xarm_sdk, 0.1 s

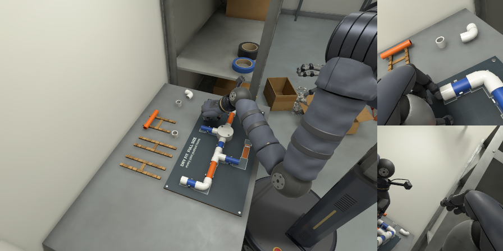R 256 -100 152, 62 61 -50, 35 36 86, 96, tips 15 -12 123, 21 106 124, 4 106 125, -13 107 122, -28 104 102. L 438 233 31, 13 -20 -97, -85 -53 0, 17, tips 15 -24 124, 14 -69 125, 6 -44 74, -10 -41 66, -21 -39 60. Camera -35 718 700, 54 -41 -73, -62 -79 -1
right.set_servo_cartesian([256.2, -99.5, 152.3, 120.2, 0.3, 134.8])
right.set_gripper_position(850)
right.move_thumb(15.0, -12.1, 123.1)
right.move_index(21.1, 105.7, 124.2)
right.move_middle(4.0, 106.4, 125.3)
right.move_ring(-12.5, 106.7, 121.6)
right.move_little(-28.1, 104.4, 102.2)
left.set_servo_cartesian([437.5, 232.6, 31.0, -179.7, -14.1, -58.1])
left.set_gripper_position(155)
left.move_thumb(14.7, -23.8, 124.4)
left.move_index(14.4, -68.8, 125.5)
left.move_middle(6.4, -43.8, 74.0)
left.move_ring(-9.9, -40.7, 65.5)
left.move_little(-21.1, -39.3, 59.5)

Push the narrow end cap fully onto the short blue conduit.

right.set_servo_cartesian([258.5, -102.0, 151.5, 120.2, 0.1, 134.8])
right.move_thumb(14.9, -12.0, 123.1)
right.move_index(21.1, 105.6, 124.3)
right.move_middle(3.9, 106.3, 125.3)
right.move_ring(-12.6, 106.7, 121.6)
right.move_little(-28.2, 104.3, 102.2)
left.set_servo_cartesian([442.8, 221.3, 29.9, -180.0, -14.8, -59.4])
left.set_gripper_position(154)
left.move_thumb(14.6, -24.0, 124.4)
left.move_index(17.4, -69.3, 126.3)
left.move_middle(6.3, -43.1, 73.7)
left.move_ring(-9.9, -40.7, 65.4)
left.move_little(-21.6, -39.5, 59.3)
